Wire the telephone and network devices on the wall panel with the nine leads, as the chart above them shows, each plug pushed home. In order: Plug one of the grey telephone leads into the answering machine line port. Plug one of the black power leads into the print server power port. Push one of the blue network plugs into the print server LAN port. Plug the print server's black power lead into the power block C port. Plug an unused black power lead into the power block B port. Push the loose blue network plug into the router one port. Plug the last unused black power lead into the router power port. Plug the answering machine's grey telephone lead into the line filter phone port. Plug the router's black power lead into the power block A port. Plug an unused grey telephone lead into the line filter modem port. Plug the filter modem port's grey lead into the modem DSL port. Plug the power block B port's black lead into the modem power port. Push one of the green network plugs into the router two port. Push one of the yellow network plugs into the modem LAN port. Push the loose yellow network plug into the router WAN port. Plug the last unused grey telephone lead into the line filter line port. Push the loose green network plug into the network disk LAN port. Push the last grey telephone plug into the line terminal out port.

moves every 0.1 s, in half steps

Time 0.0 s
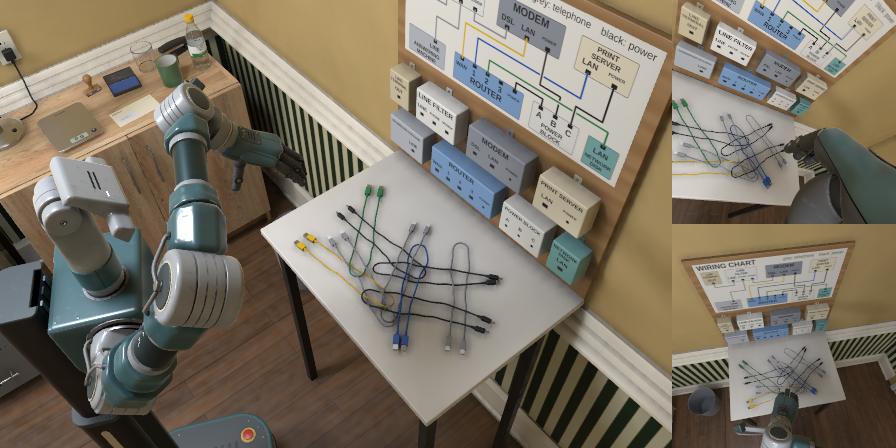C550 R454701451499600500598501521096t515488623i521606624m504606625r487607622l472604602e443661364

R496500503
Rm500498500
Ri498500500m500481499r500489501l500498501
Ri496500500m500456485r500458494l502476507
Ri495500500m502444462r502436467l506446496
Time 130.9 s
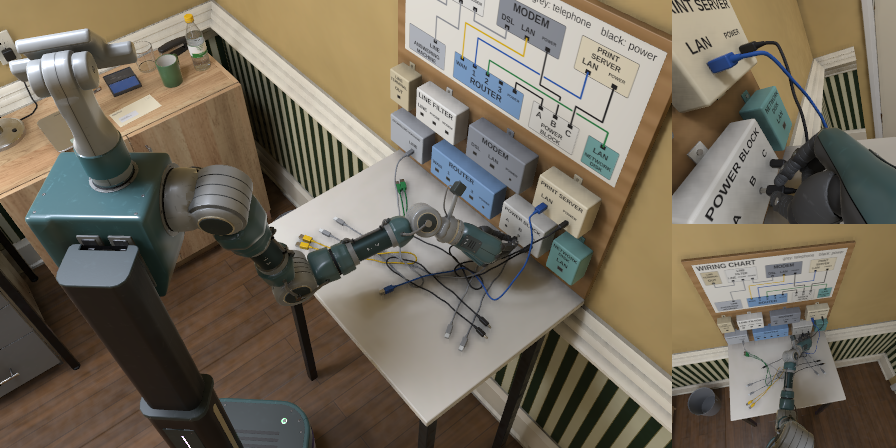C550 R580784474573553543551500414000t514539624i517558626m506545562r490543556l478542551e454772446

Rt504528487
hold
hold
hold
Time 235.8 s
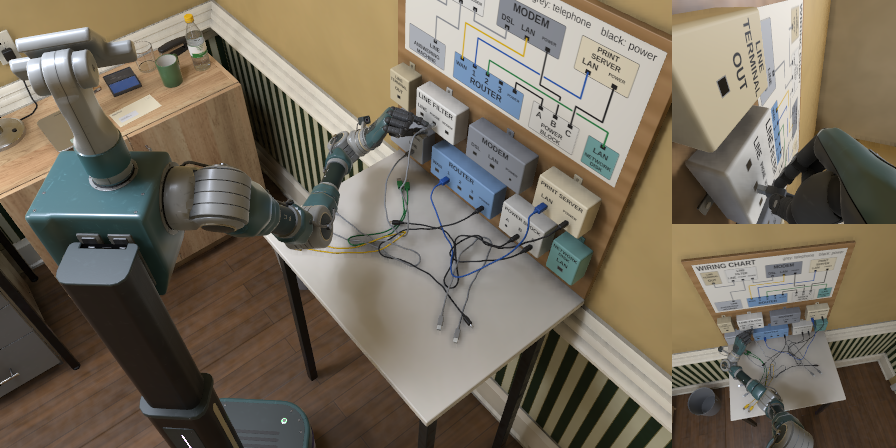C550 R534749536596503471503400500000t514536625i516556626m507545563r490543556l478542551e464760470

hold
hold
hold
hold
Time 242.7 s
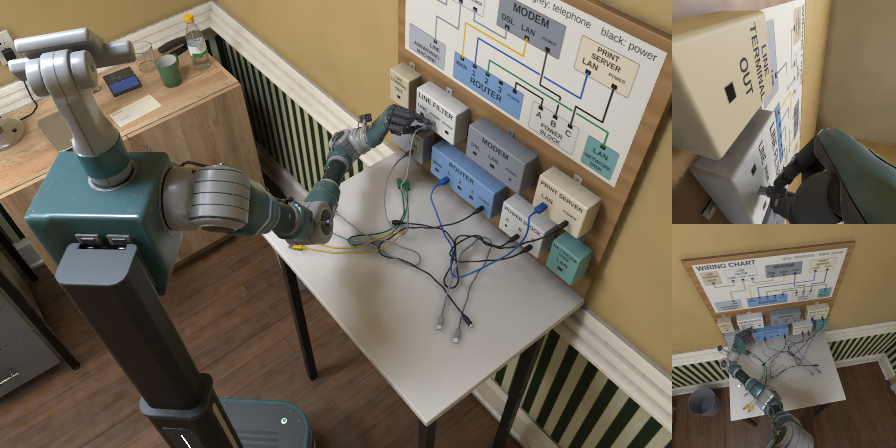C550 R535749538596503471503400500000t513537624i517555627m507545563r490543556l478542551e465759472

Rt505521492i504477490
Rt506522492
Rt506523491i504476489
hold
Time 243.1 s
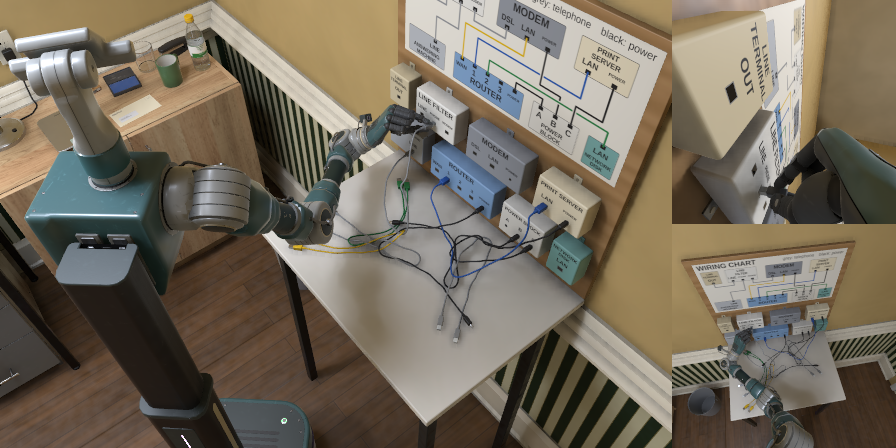C550 R535749538596503471503400500000t513537625i516555626m507545563r490543556l478542551e465759472

R499500497502500496500t506529487i506470485
R501504498507500490500t507534483i506465481
R504506497511502485500
R504504500t508534483i507465480
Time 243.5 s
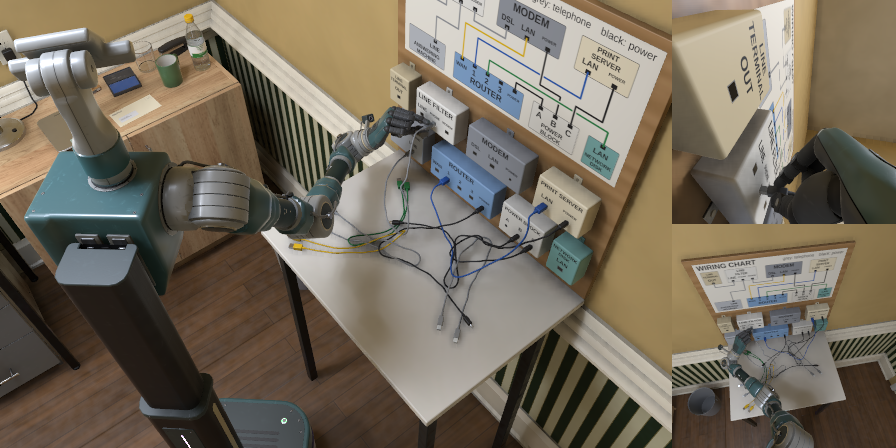C550 R536750538595498470496400495000t513538624i517556627m507545563r490543556l478542551e465757475

R506502501502500496500
hold
hold
hold
hold
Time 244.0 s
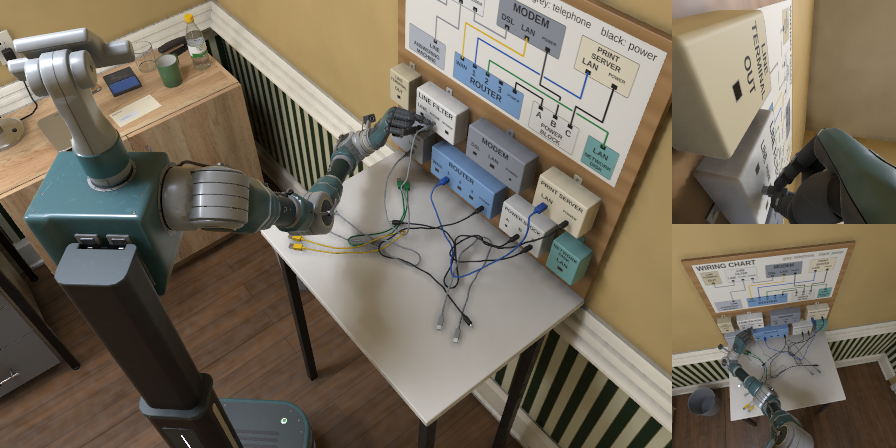C550 R536750538596497471495400495000t513538624i516556626m507545563r490543556l478542551e465756477

R506502501
R510504502
R510504502
hold
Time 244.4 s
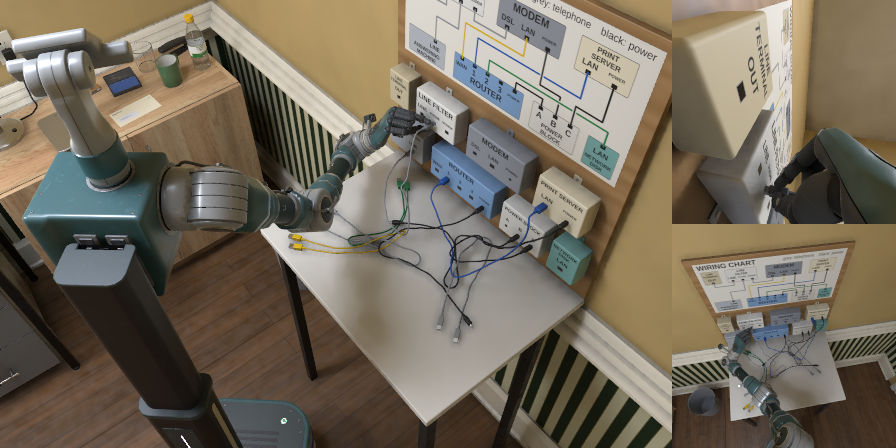C550 R536750539596497471495400495000t512538624i516556627m507545563r490543556l478542551e466755478

R509504500
Rt510532484
hold
hold
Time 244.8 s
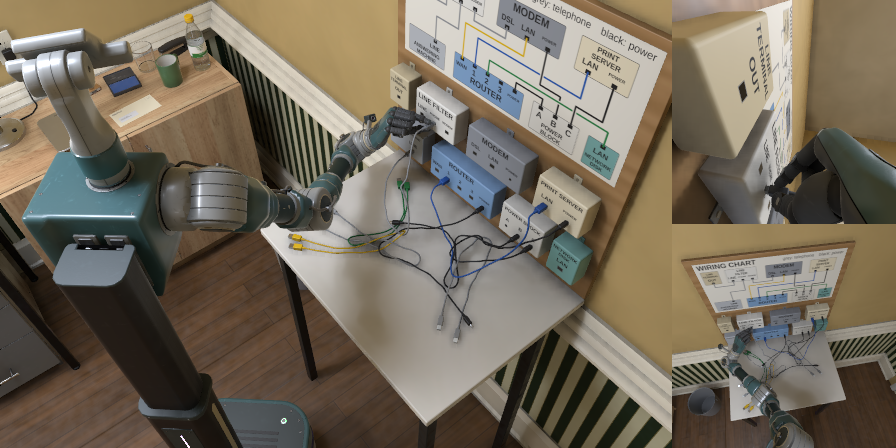C550 R537750539595497471495400495000t513538624i516556627m507545563r490543556l478542551e466754479

R512504499
R515506501
hold
hold
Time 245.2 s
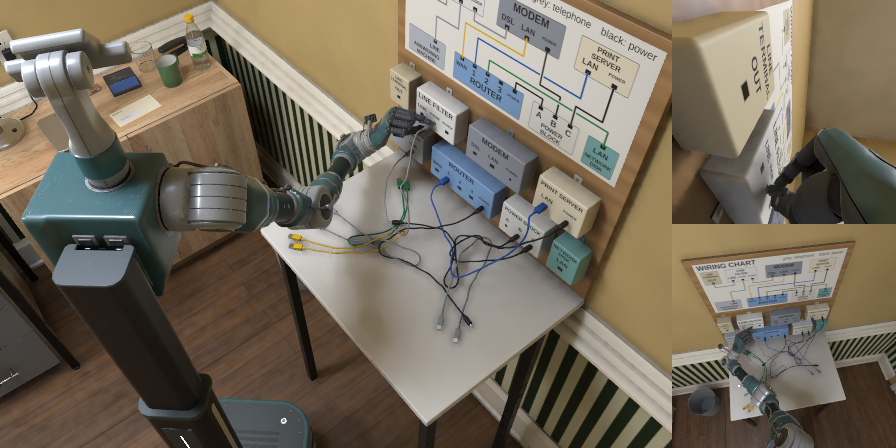C550 R537750539596496471495400495000t514538624i516556627m507545563r490543556l478542551e466753479

hold
hold
hold
R500502496
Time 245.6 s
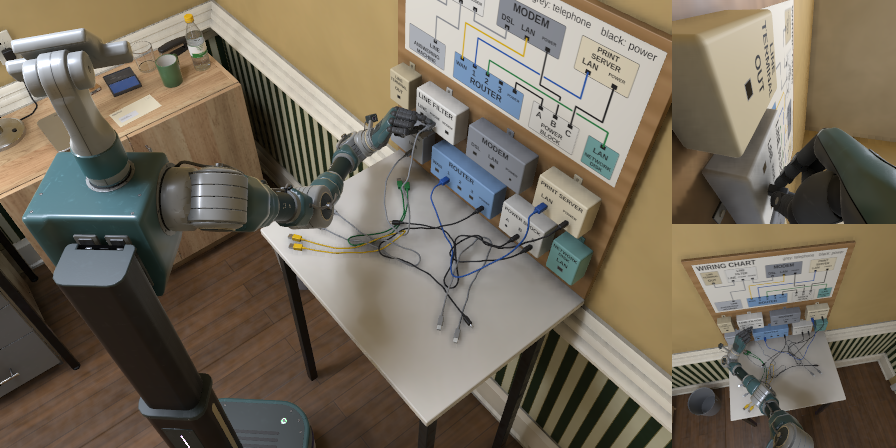C550 R538750539596497471495400495000t514538624i516556627m507545563r490543556l478542551e466753479

R492498494
R491498496
R491500496
R491500496
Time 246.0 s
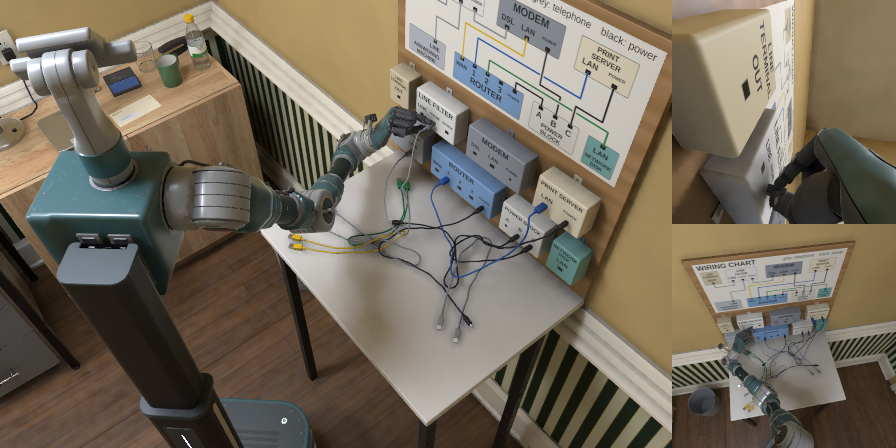C550 R537750539596497471495400495000t515538624i516556626m507545563r490543556l478542551e466755477

hold
hold
Rt503517494i503480493
Rt499500500i500499500
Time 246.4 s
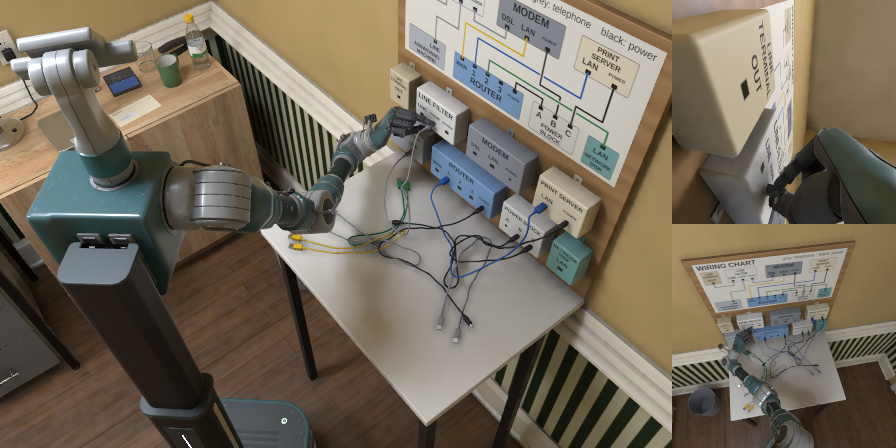C550 R537750539596497471495400495000t515538624i516556627m507545563r490543556l478542551e466755477

Rt500499500i500501500
Rt500499500i500501500
Rt500498499i500501499
R495498496t500498499i500501499
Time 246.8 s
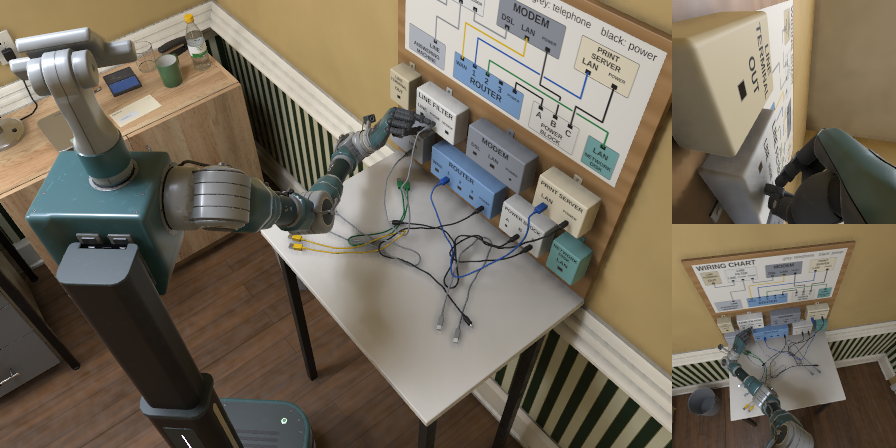C550 R536750539596497471496400495002t515535624i516559627m507545563r490543556l478542551e465756477

Rt500492500i499508498m500499504r500499504l501498502
Rt500494500i499508498l501498503
Ri499506499m500499508r500498507l500498506
Ri500501500m500500505l500499505
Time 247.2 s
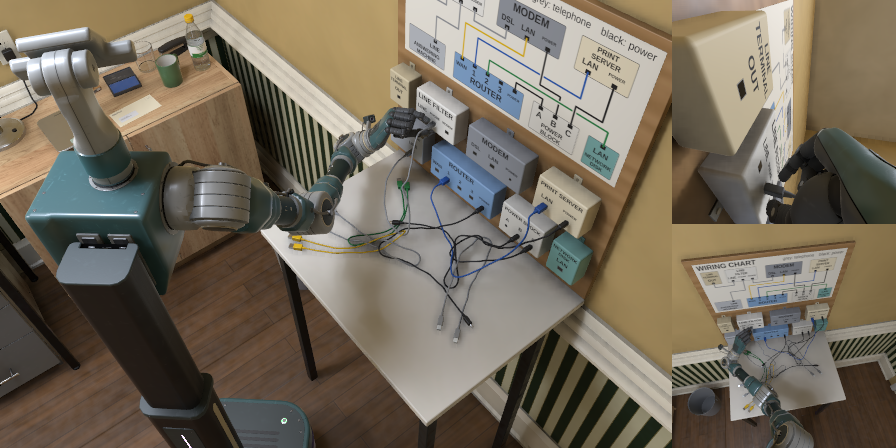C550 R536751539596497471496400495011t515529624i515567625m507544569r490541562l478539556e465756477

R486498498m499501504r500501503
R468498498i500498500m499500502r500500502
R445494500504500500500i500498500m500500502r500500502l501500502e470514499
R429484500511502501500m500500502r500499503
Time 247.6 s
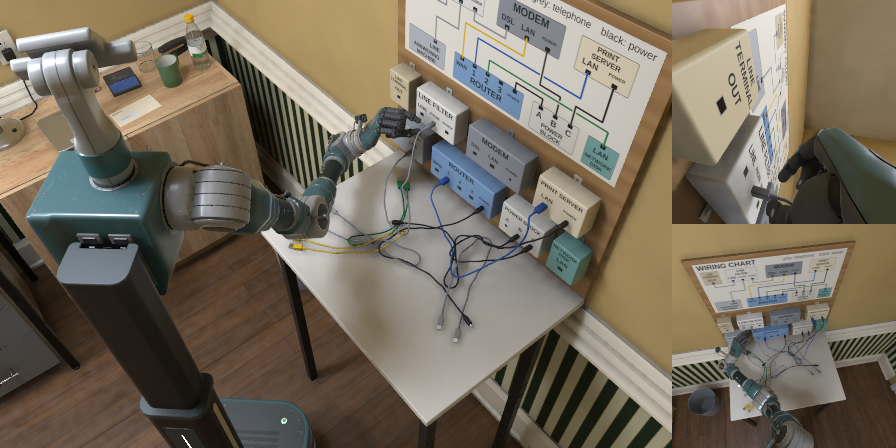C550 R529750539596498471496400493011t515529624i515565625m506544572r490541565l479539559e462758476

R437466488518502504500m500500502r500500501
R468444465526504506500m500500502r500499501
R500442438532508506500t500504500i500496500
R519460418535510505500
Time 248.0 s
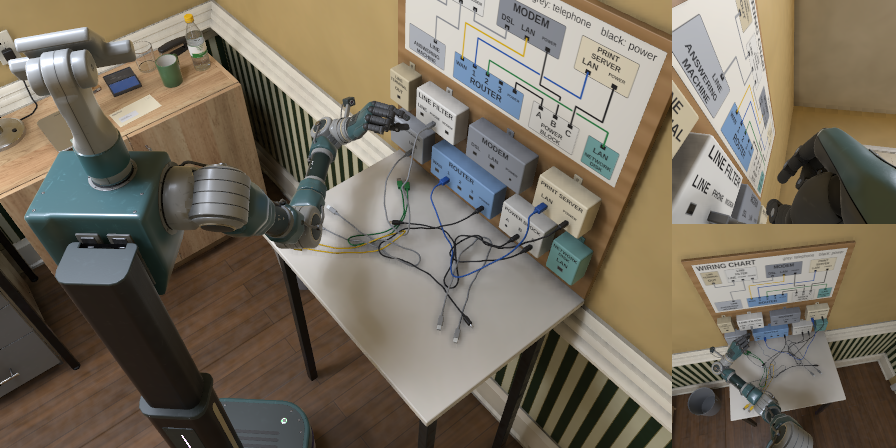C550 R524741530594509468500404473008t515530624i515563625m506544574r490540566l479539559e458762472

R523478409537510506500i500496500e495518469
R522486411536510504500t500503500i501495500e486518473
R519490418535512505500t500503500e484514483
R517494422535514505500t500503500i501495500e490508489
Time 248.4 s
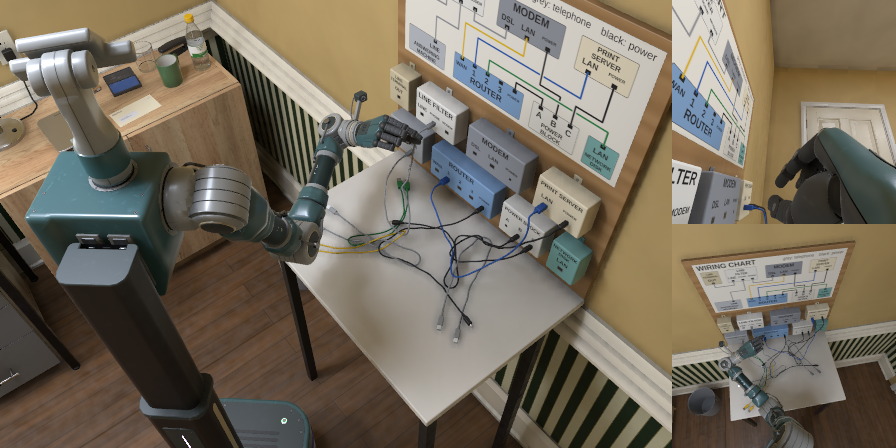C550 R528739515592520465501412452002t515534624i516558625m506544574r490540566l479539559e457766465

R519494423535516505500t500503500i500495500
R521494423533516505500t500503500i500495500
R520496425533518505500t500503500i501495500
R516496428533520505500t500504501
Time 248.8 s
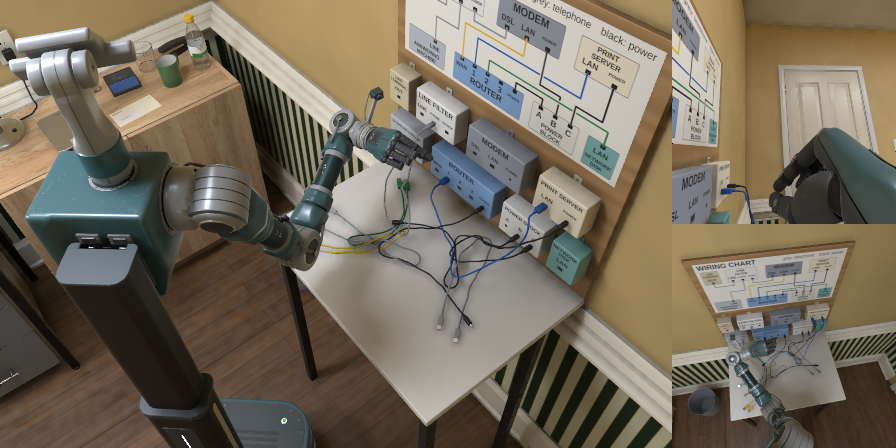C550 R533738497586535461497429430000t515538624i517552626m506544574r490540566l479539559e456767463

R515496430533520505500t500504500
R517496431531520504500t500505500
R517498431531522504500t500505498i500494498
R517502431530524503500t501515494i502484493m500500498r500501498l500500498
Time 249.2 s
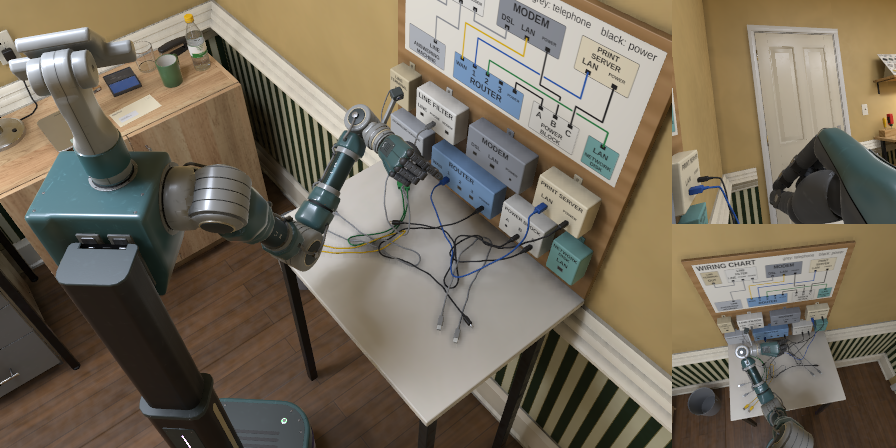C550 R537739483578546459488446417000t515540625i517551626m506544574r490540566l479539559e457766463

R516504433530524503500t500508497i501491497m500500497r500500497l501500497e505492518
R518506433528526502500t501504499i501495499m500500497r500500497e495488529
R516512433527526504500t501504499m500500497r500500497l500500497e492484536
R515516434525526503500t501504499i501496499m500500497r500500497e496482538
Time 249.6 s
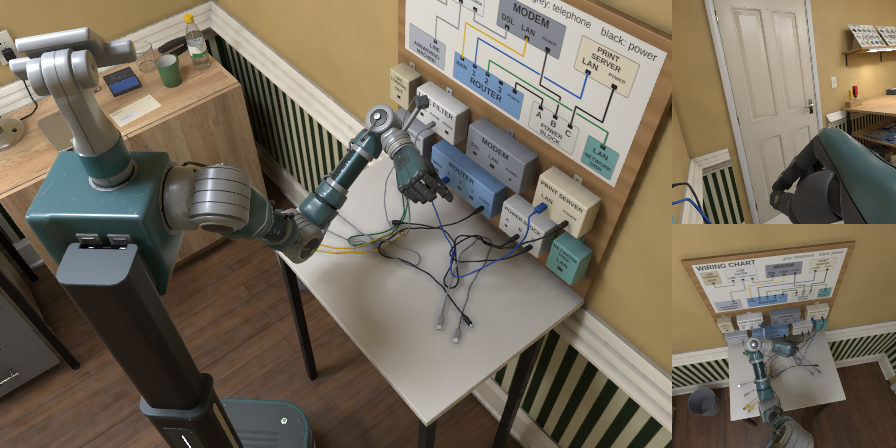C550 R541741469569557455473463411000t515539625i517550625m506544570r490540562l479539556e457764468

R515522434526528501500t500503499i500499500r500501498l500501499e500480538
R516528437526530501500m500500501r500501500l500501501e506476538
R517536441523530502500t500505498i500497499m500500501e512472536
R515544445522530501500m499500500l501500500e514472535
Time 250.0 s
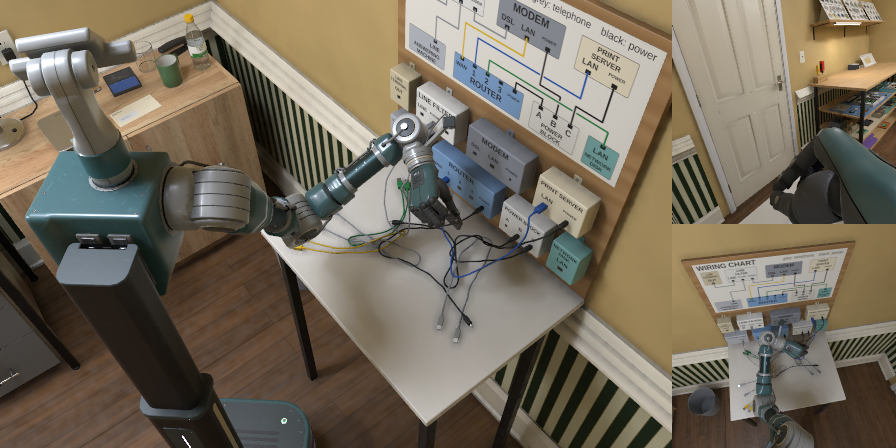C550 R545748456559566453454478414000t515539624i517551625m506544570r490541562l479540556e457760476

R511552452522532501500i501497499m500500499r500500499l500500499e519470535
R510560460520532500500e521468534
R507568472520532500500m500500499e525464532
R504576482517532501500t500504499i500499500e527460532
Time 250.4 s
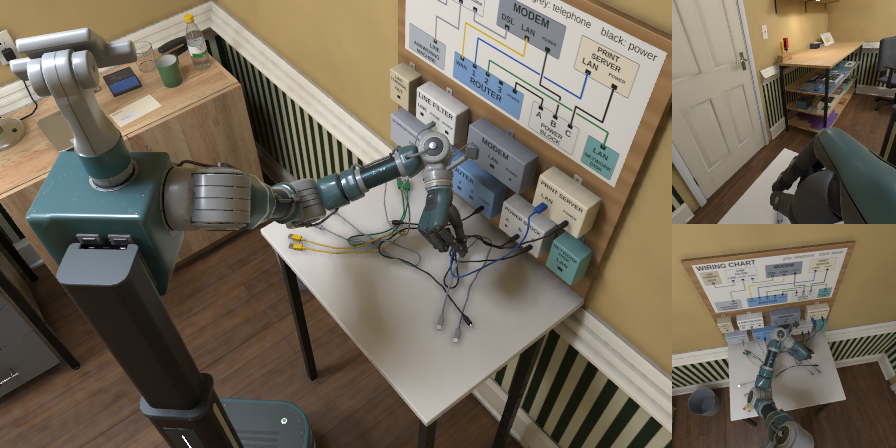C550 R547762449547573450435490424000t514539624i517550625m506544569r490541561l478540555e461753483

R502582492517534501500t501503499m500500501r500500501l501500501e531452537
R500590496515534501500t500504498i500498499e539446534
R498596499515534501500t501504498m500500501e548460511
R501600498513534500500m500500499r500500499e557480483
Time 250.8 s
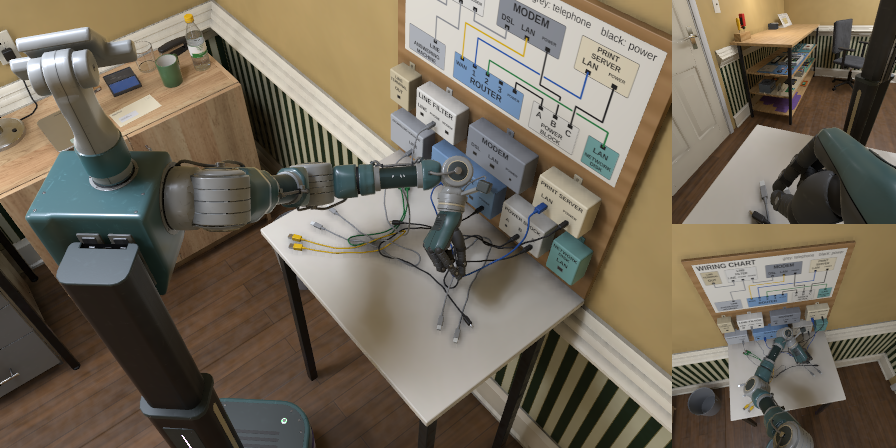C550 R547779448536578448420496439000t514540624i517551625m506544570r490541562l479540556e468744488

R503596493512530499500i501497499l500500499e560494466
R503586488509526500500e555496462
R505570485507518499500e548498463
R504550482
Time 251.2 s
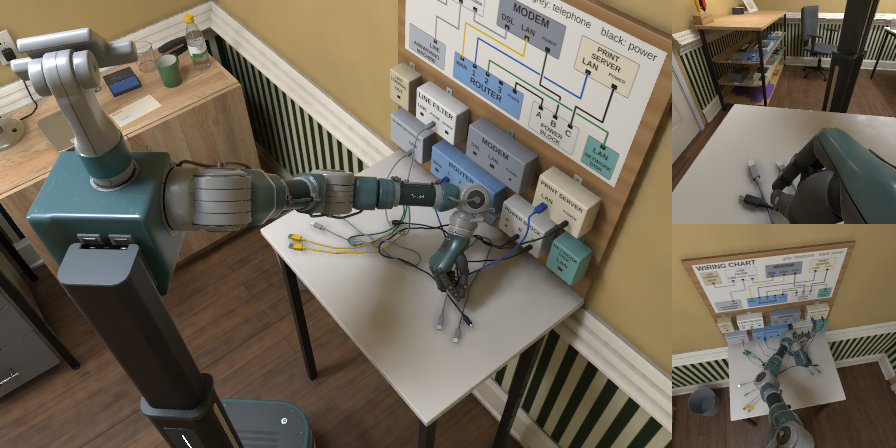C550 R548798446526581447410499456000t515540623i518551625m506544569r490541561l479540555e478744481

R503530484503502499500
R501512489r500501500
hold
hold
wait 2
